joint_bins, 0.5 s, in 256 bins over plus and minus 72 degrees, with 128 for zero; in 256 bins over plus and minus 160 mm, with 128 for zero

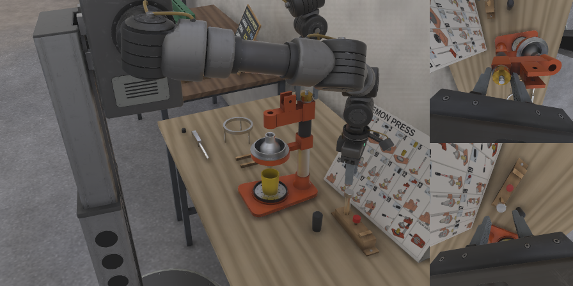R joints 80 11 -119 65 -58 3 8, 580 -165 181, 0 -1 -100, -64 -77 0, 45. L joints 104 -2 -122 89 -58 15 -100, 519 26 350, 0 0 -100, -98 18 0, 41. Torso joints 904. Base. Camera 24 -1080 973, 16 82 -54, 97 -23 -6

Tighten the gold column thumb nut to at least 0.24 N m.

128 128 128 128 128 128 128 105 128 127 128 128 128 128 128 51 128 128 128 128
